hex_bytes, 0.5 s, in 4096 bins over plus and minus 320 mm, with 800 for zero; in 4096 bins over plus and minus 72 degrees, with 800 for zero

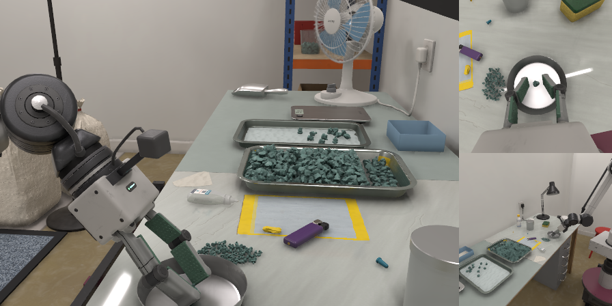R -45 300 432, 64 75 -15, -23 0 -97, 31. Base. Camera 1074, 0 32 95, 100 1 0

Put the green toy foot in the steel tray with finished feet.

7FE802802800800800FF8800800800
